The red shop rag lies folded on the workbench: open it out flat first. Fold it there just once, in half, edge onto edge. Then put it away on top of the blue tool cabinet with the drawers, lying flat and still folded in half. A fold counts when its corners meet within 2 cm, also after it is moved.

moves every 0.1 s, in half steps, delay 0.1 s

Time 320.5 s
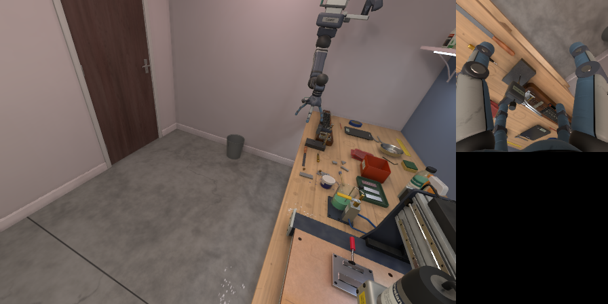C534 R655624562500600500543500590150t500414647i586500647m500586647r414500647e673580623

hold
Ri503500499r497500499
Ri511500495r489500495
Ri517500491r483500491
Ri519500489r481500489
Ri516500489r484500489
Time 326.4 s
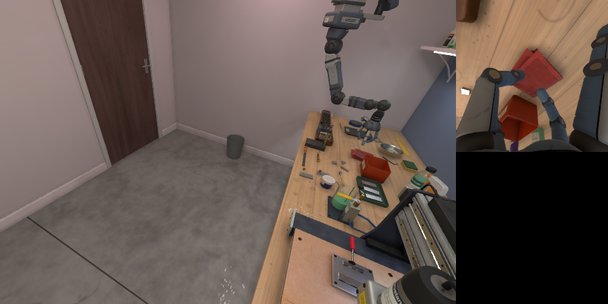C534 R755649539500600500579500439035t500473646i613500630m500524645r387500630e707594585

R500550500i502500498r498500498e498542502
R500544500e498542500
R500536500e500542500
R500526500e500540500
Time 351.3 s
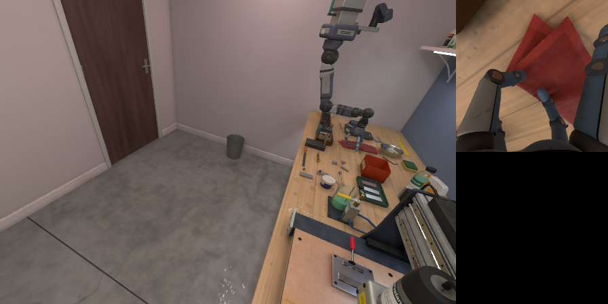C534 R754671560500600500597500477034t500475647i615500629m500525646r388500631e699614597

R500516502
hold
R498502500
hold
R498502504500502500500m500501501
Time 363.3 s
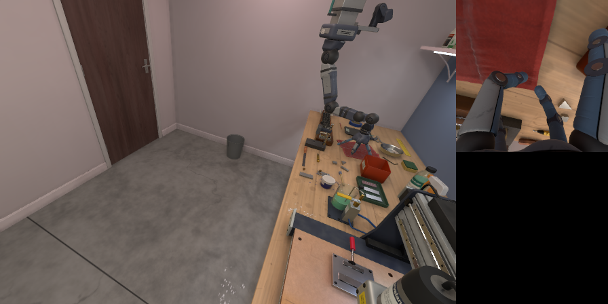C534 R738667527500600500426500433027t500477647i609500634m500520647r392500635e700610581

Rr493500494
hold
Rr496500496
hold
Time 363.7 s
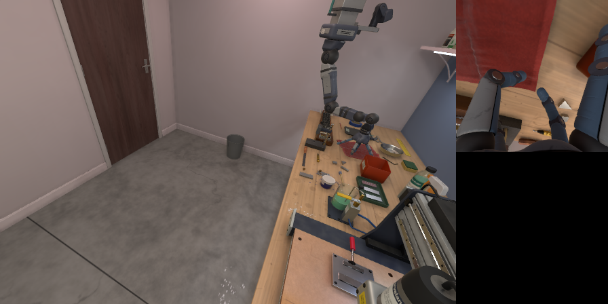C534 R738667527500600500426500433032t500476646i614500629m500524647r387500630e700610581

hold
R500494500
R500488500
R500482500
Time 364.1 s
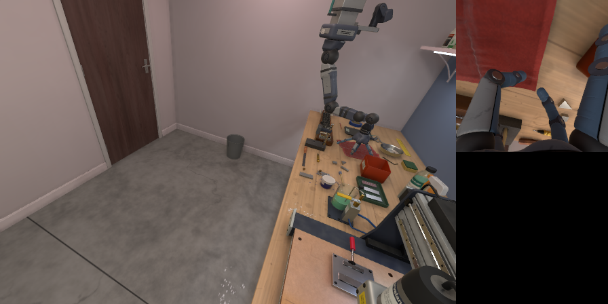C534 R738667527500600500426500433032t500476646i615500629m500524647r386500629e700610581

R500476500
R500480500
hold
hold
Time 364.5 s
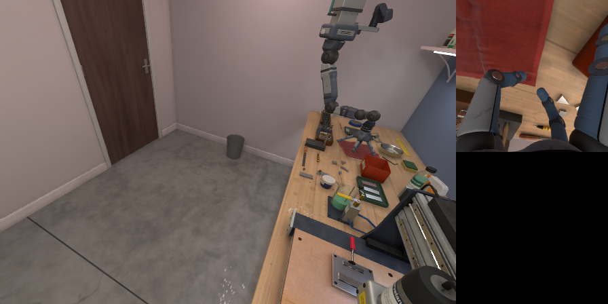C534 R738662527500600500426500433032t500476646i615500629m500524647r386500629e700609581

R500500500
hold
R496506510500490500500
R487520524500472500500
R485530532500462500500
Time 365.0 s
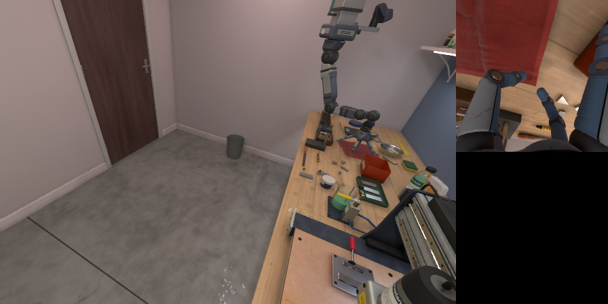C534 R738663528500600500430500429032t500476646i615500629m500524647r386500629e699610582

R487532528500466500500
R492530518500478500500
R494530508500490500500
R498530502
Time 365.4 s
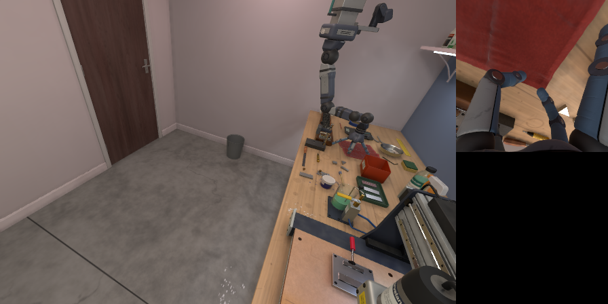C534 R735670534500600500447500415032t500476646i615500629m500524647r386500629e696612587

R500526500
R500518500
R500508500
hold
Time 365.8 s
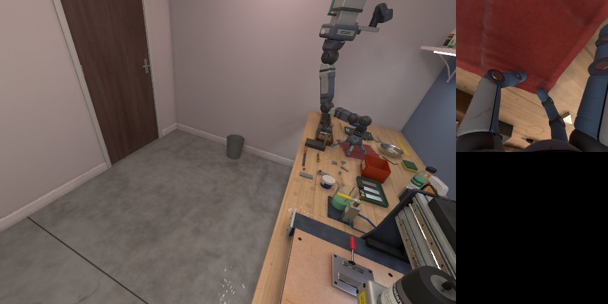C534 R735675534500600500447500415032t500476647i615500629m500523646r386500629e695613588

Rt500500501
hold
Rt500502500m501497500
Rt500505500m500496500
Rt500505500m500496500
Rt500505500m500496500
Rt500505500m500496500
Rt500505500m500496500
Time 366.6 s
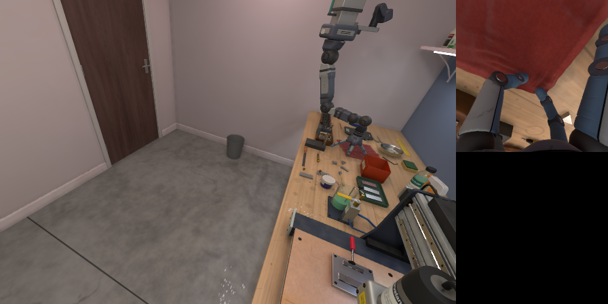C534 R735675534500600500447500415022t500481646i615500629m500519646r386500629e695613588

Rt500505500m500496500
Rt500504500m500496500
Rt500504500
Rt500504500m500496500
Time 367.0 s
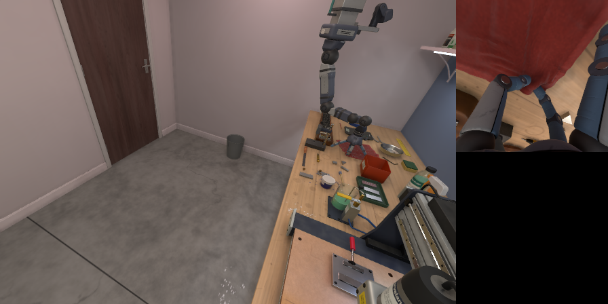C534 R735675534500600500447500415011t500487646i615500629m500515646r386500629e695613588

Rt500504500m500497501
Rt500504500m500497501
Rt500504500m500496500
Rt500505500m500495500
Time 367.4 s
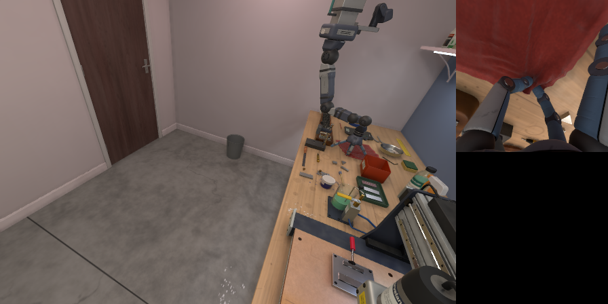C534 R735675534500600500447500415004t500491647i615500629m500511647r386500629e695613588

Rt500503499m500497499
Rt500507496i497500502m500491495r502500502
Rt500511494i494500505m500485492r505500504
Ri494500505m500486493r506500505
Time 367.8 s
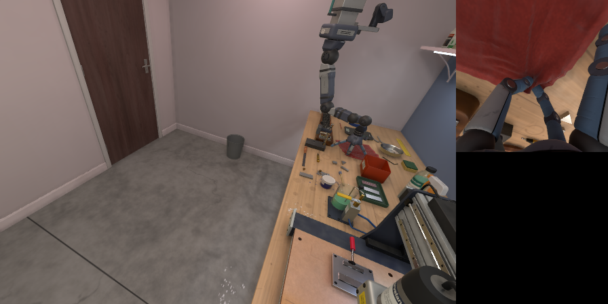C534 R735675534500600500447500415003t500492647i614500630m500511647r386500629e695613588

Rt500510495i494500505r506500505
Ri494500505r506500505
Ri493500505r507500505
Ri493500504r507500504
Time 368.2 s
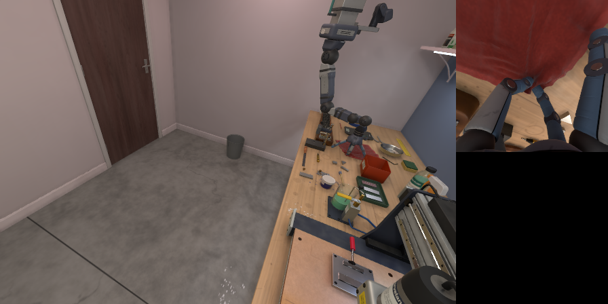C534 R735675534500600500447500415002t500493647i607500636m500511647r393500635e695613588

Ri493500504r507500504
Ri493500504r507500504
Ri493500504r507500504
R504496504i493500504r507500503
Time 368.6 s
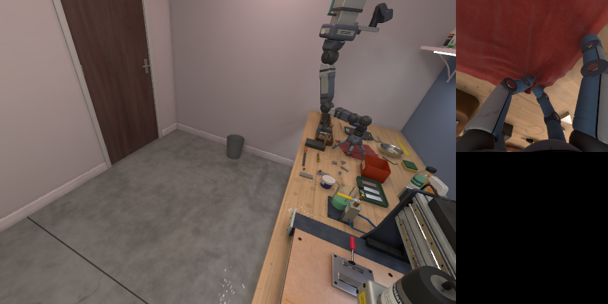C534 R735675534500600500447500415002t500493647i598500641m500511647r401500640e695613588

R514478510r506500503
R520464515i497500501r505500503
R520462513r503500502
R514472508i498500500
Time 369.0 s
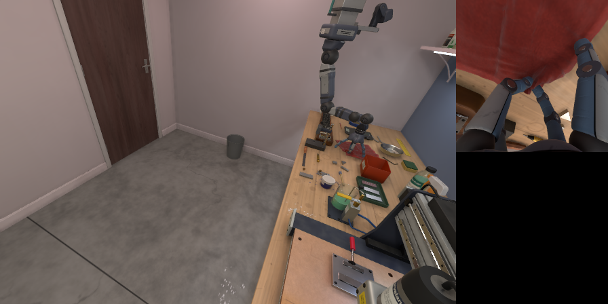C534 R738670535500600500447500415002t500492647i591500645m500510647r409500644e696613588

hold
R502498502
hold
hold
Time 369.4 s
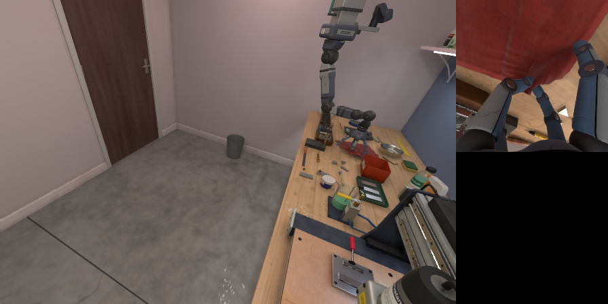C534 R739667537500600500447500415002t500492647i589500645m500510647r410500645e697612588

hold
R528500517500498500500
R557500533500496500500
R573498542500496500500
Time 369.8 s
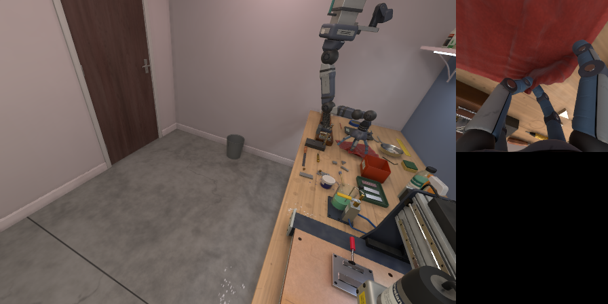C534 R744667539500600500448500415002t500492647i589500645m500510647r410500645e698612588

R573498544500496500500
R573500552500496498500
R567500558500496498500
R558500566
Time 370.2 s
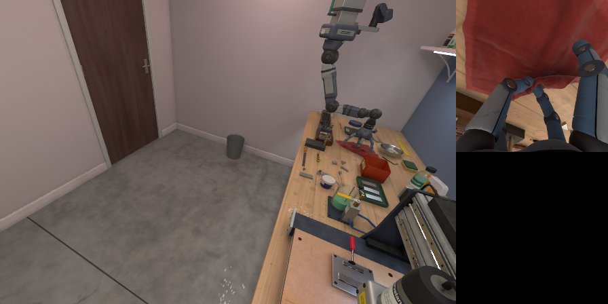C534 R760666550500600499451499413002t500492647i589500645m500510647r410500645e705610590

R548500571502496500500
R528502579502478500500
R506502580500456498500
R480504568500438500500
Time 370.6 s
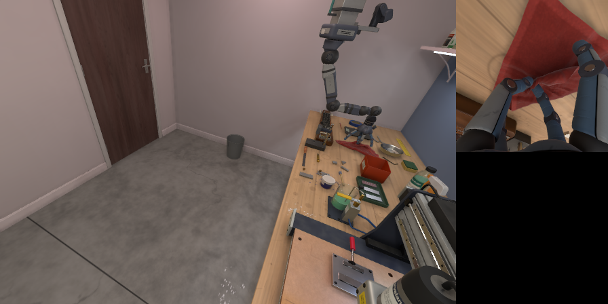C534 R768666566500600499462499407002t500492647i589500645m499510647r410500645e709610595

R465504547502426500500
R457502527502420500500
R452502517500420500500
R448502503500420500500
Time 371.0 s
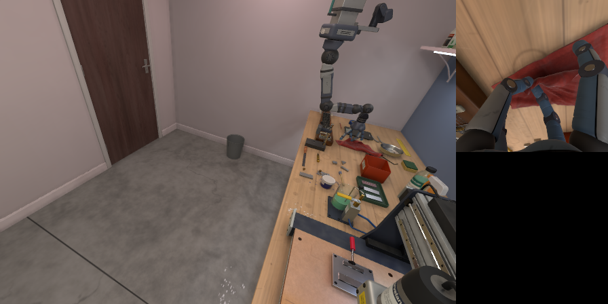C534 R760667576500600500518500402002t500493647i589500645m498510647r410500645e701614601

R444500491500422502500
R448500481500436502500
R457502477500454500500
R474500485500474500500
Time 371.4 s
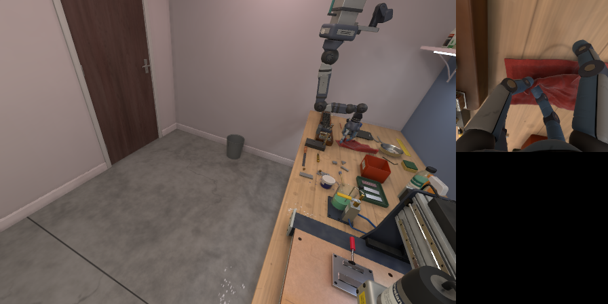C534 R749667573500600500565500424002t500493647i589500645m497510647r410500645e691616604

R492500496
hold
hold
hold
R484498500
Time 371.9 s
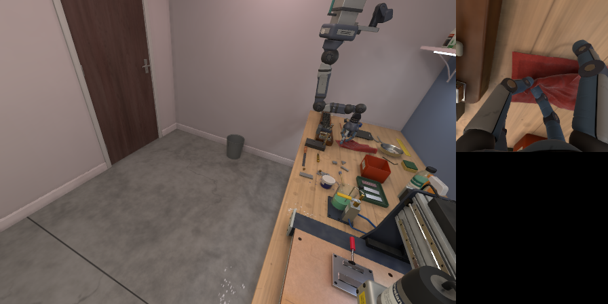C534 R747667572500600500570500429002t500493647i589500645m497510647r410500645e689617605

R468498501
R474500501
hold
hold
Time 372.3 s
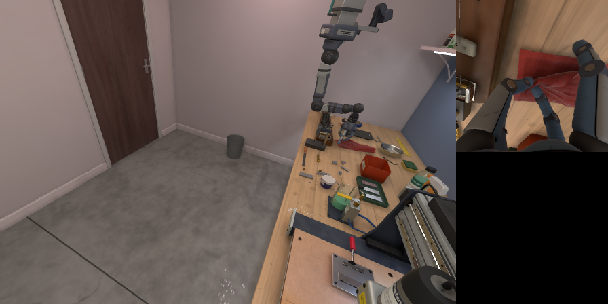C534 R742667572500600500570500429002t500493647i589500645m497510647r410500645e686617606

hold
hold
R488500506
R478500509
R482500508
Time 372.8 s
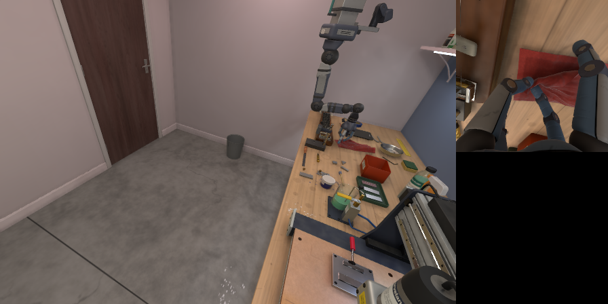C534 R741667573500600500570500429002t500493647i589500645m497510647r410500645e685617607

hold
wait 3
Ri501500500
Rt500503497i507500497m503493496r494500497
Rt500491499i517500491m503505499r484500491
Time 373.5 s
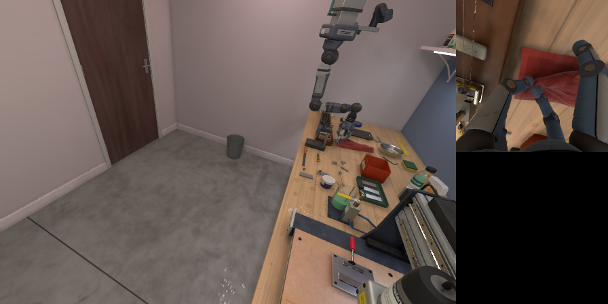C534 R739667574500600500570500429002t500493647i590500645m497510647r410500645e683617608

Rt500484499i518500489m503514499r481500489
Rt500483500i516500489m502516500r484500489
Rt500490500i511500491m501512501r489500491
Rm500505501r496500496
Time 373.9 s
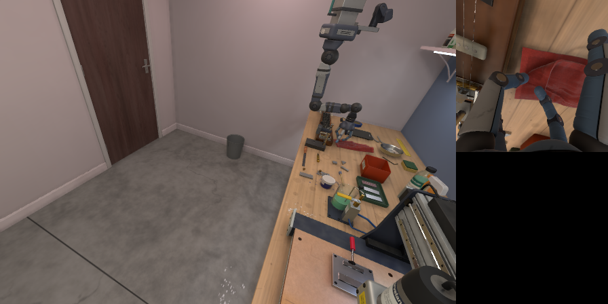C534 R739667574500600500570500429026t500478646i608500635m500520646r391500634e683617608

Rr495500495
hold
hold
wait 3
R500492500
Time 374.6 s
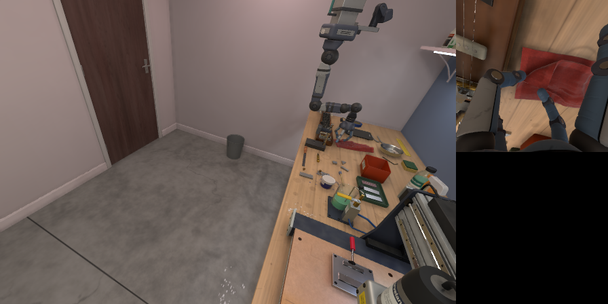C534 R739667574500600500570500429034t500475646i614500629m500525647r390500633e683617608

R500484500
R500478500
R500478500500500498500
R500486500
